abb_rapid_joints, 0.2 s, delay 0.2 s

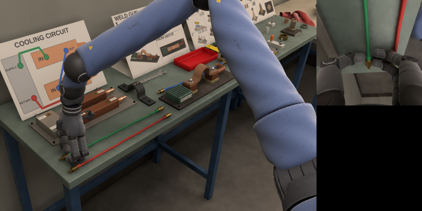R joints -37 130 12 103 -43 25 -3, 729 -555 4, 9 11 -99, -71 70 1, 17, tips 0 -21 158, 15 18 160, -15 18 160. Torso joints 583. Base. Camera 362 337 856, 7 -83 -56, -99 -11 5
MoveAbsJ [-36.8,130.3,11.8,103.0,-43.4,24.6,-2.9], vmax, fine, tool0;
g_MoveTo 16.9;
Set_thumb [0.0,-21.5,158.4];
Set_index [15.2,18.3,159.5];
Set_middle [-15.2,17.5,160.2];
Set_torso [583.1];
Set_base [0.0,0.0,0.0];

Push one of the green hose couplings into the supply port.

MoveAbsJ [-36.8,130.3,11.8,103.1,-43.4,24.6,-2.9], vmax, fine, tool0;
g_MoveTo 11.1;
Set_thumb [0.0,-21.2,158.5];
Set_index [15.2,10.8,159.8];
Set_middle [-15.2,14.5,160.3];
Set_base [0.1,0.0,0.0];
